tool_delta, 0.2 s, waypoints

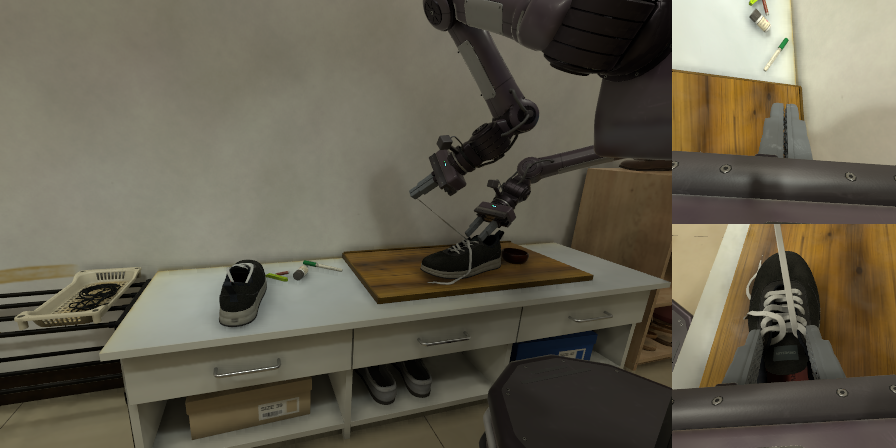R 445 276 965, -70 63 -33, -43 0 90, 40. L 210 127 828, -65 64 42, -7 -59 80, 1. Base. Camera 808, 1 25 97, 100 -2 0

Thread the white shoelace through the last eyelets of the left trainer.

R496501501499499500499 L503500501500500500499 B500500500
